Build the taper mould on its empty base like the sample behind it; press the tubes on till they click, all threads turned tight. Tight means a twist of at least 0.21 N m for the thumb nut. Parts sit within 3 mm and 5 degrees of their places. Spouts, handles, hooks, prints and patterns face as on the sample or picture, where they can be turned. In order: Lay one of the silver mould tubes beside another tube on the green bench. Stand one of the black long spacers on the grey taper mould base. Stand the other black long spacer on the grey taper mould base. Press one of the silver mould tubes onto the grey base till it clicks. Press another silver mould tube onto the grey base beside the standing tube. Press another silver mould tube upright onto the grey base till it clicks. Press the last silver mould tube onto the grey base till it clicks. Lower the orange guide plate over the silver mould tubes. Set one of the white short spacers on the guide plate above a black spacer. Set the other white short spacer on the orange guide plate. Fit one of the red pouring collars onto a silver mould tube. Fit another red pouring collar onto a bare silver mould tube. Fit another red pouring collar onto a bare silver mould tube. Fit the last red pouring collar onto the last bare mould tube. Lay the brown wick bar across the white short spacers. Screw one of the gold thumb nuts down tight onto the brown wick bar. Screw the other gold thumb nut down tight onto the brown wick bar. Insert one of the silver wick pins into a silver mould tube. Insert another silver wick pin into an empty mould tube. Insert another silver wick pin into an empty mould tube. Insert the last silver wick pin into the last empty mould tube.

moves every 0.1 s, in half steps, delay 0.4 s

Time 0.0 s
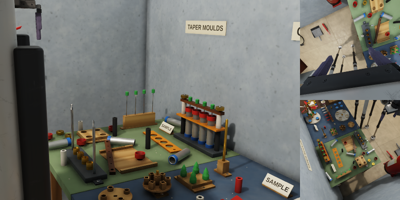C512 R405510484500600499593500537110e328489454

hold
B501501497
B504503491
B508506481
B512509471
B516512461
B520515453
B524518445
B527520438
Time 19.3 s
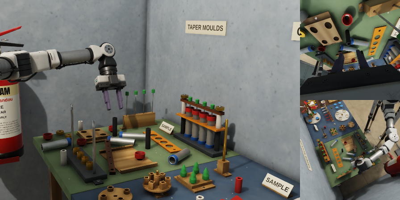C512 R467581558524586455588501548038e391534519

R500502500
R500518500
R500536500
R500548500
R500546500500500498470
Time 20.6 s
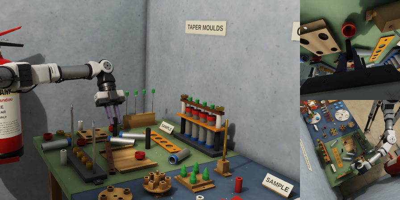C512 R467594557526585454587500549017e391541518

R497442494
R488412480
R476404465
R466404451
R461410441
R456418430
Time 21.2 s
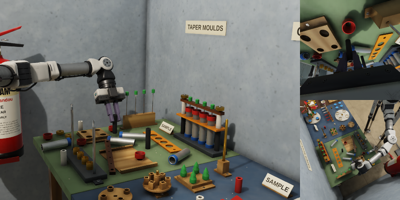C512 R467587557526585454587500549017e388537519

R451424423
R448430419
R446436417
R446442415e421478470
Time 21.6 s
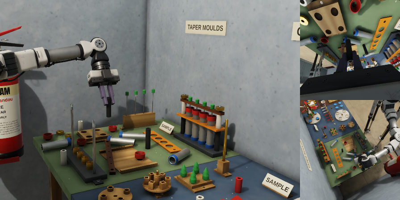C512 R460568546526585454587500549017e373530517

R444450413
R446458417
R451472423
R461490439
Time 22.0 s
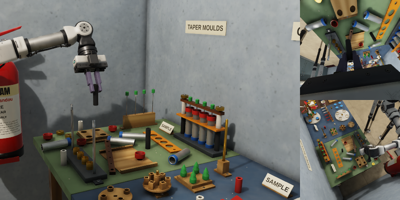C512 R450554530526585454587500549017e357526512

R471504454
R485508476
hold
hold
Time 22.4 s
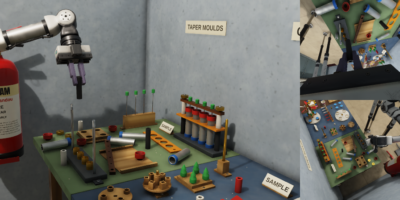C512 R440547513526585454587500549017e344525506

hold
hold
hold
R500506500
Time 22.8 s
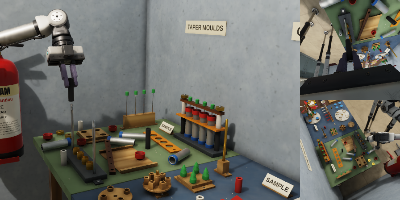C512 R437548509526584453587500549017e342526505

R500510500
R500512500
R500512500
R500512498
R500512500
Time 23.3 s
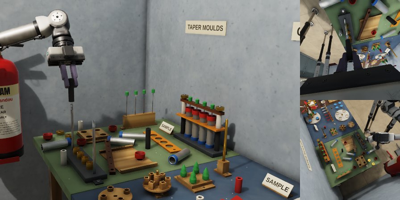C512 R437549509526584453587500549017e342526504

R500510500
R500506500
hold
hold
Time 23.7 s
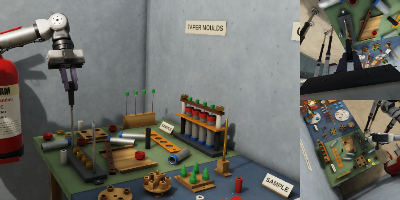C512 R437551509526584453587500549017e341528504

R500520500
R500542500e493516495
R500562500
R500570502
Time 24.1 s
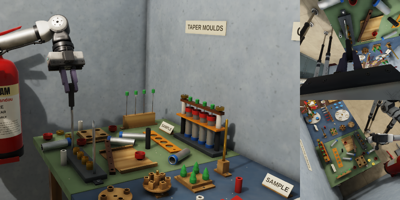C512 R437552509526584453587500549017e341528504

R500574500
R500576500
R500576500
R500574500
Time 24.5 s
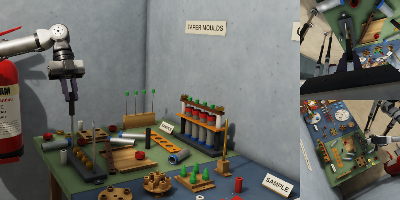C512 R437563509526584453587500549017e340534503

R500568500
R500562500
R500550500
R500536500
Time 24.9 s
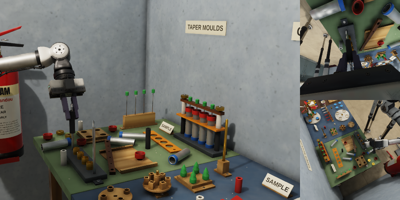C512 R437578509526584453587500549017e339542502

R500518500
R500506502
hold
hold
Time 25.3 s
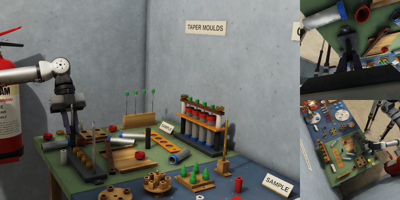C512 R437589508526584453587500549017e339547501

R500500500502500500515
hold
hold
hold
hold
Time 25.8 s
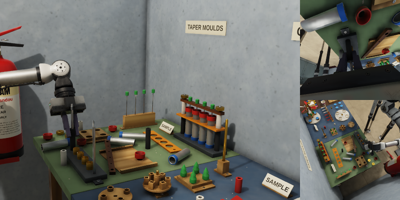C512 R437590508526584453587500549017e339548500

hold
R500496502
R492476513
R484450528498500500506
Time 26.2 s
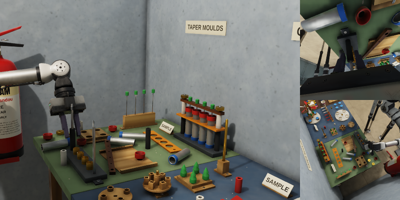C512 R437590509526585453587500549032e339548500

R481424542
R488412549500500500500
R520414551
R557428547
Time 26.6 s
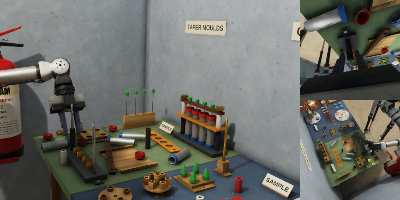C512 R436585511526584453587500549038e339545501

R592454538
R610478526
R617496516
R618508511
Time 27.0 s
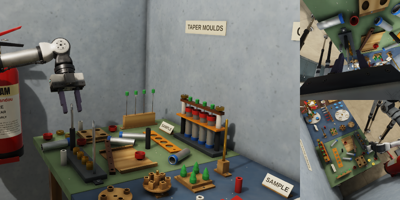C512 R439568521526584453587500549038e346535507

R618518507
R619526503
R617532500
R613538500
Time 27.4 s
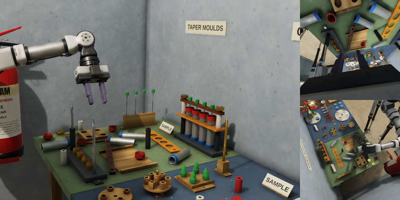C512 R461566526526584453587501549038e366532516

R601544498
R587548497
R565548498
R542544499
